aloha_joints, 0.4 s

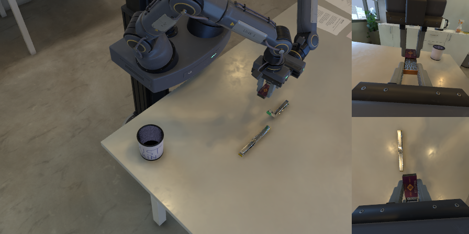R joints -20 43 8 89 -27 61 128, 477 -25 956, 0 0 -100, -100 -10 0, 30. L joints 31 53 26 104 53 50 37, 471 38 948, 9 -98 -18, -100 -9 0, 30. Torso joints 522. Base. Camera 864 -846 1923, -43 43 -79, 71 70 0
[0.547, 0.931, 0.459, 1.811, 0.930, 0.879, 0.638, 0.27, -0.354, 0.751, 0.147, 1.553, -0.475, 1.064, 2.226, 0.27, 0.522, 0.000, 0.000, 0.000]

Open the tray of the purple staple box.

[0.548, 0.929, 0.459, 1.814, 0.930, 0.879, 0.637, 0.20, -0.353, 0.747, 0.146, 1.559, -0.473, 1.056, 2.231, 0.23, 0.522, 0.000, 0.000, 0.000]
